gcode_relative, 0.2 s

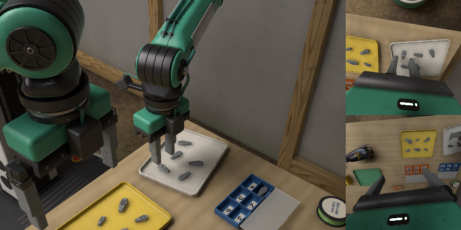R 642 -330 239, 0 0 -100, 0 100 0, 110. L 576 -58 53, 1 -1 -100, 15 99 0, 30. Camera 923 -524 588, -46 66 -60, 82 57 0

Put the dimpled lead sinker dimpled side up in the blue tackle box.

T2 G91 G1 X0.6 Y0.2 Z-12.4
